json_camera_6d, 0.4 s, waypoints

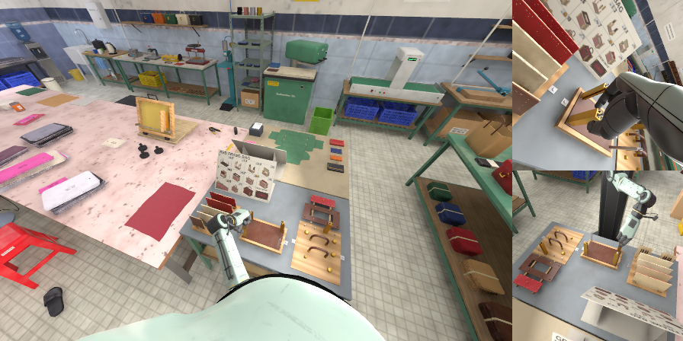R -68 305 933, 26 73 63, 39 -67 63, 19, tips 19 30 149, 20 81 150, 9 54 78, -13 49 72. Base. Head 23 46. Camera 1009, 0 -70 -72
{"arm": {"position": [-0.068, 0.305, 0.933], "rotation": [-0.883, -0.086, 0.461, 0.392, -0.674, 0.626], "gripper": 0.019, "thumb": [0.019, 0.030, 0.149], "index": [0.020, 0.081, 0.150], "middle": [0.009, 0.054, 0.078], "ring": [-0.013, 0.049, 0.072]}, "base": [0.000, 0.000, 0.000], "head": [0.401, 0.798]}

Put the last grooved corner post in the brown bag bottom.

{"arm": {"position": [-0.068, 0.291, 0.919], "rotation": [-0.884, -0.085, 0.459, 0.391, -0.673, 0.628], "gripper": 0.021, "thumb": [0.019, 0.028, 0.149], "index": [0.019, 0.085, 0.150], "middle": [0.008, 0.051, 0.088], "ring": [-0.013, 0.048, 0.079]}, "base": [0.001, 0.000, 0.000], "head": [0.392, 0.798]}
